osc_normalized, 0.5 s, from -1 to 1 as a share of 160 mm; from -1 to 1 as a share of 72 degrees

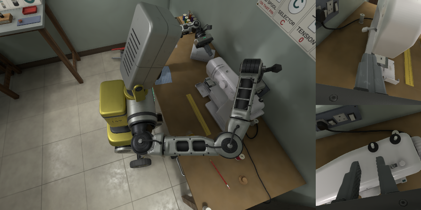R 579 -33 330, 55 8 -83, 14 -99 0, 26. L 528 317 204, 32 -88 -34, -94 -34 0, 0. Base. Camera 74 -360 923, 8 45 -89, 99 -15 1

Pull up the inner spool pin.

[0.052, -0.012, -0.032, -0.008, 0.032, -0.002, 0.54, 0.000, 0.000, 0.000, 0.000, 0.000, 0.000, 1.00, 0.000, 0.000, 0.000]
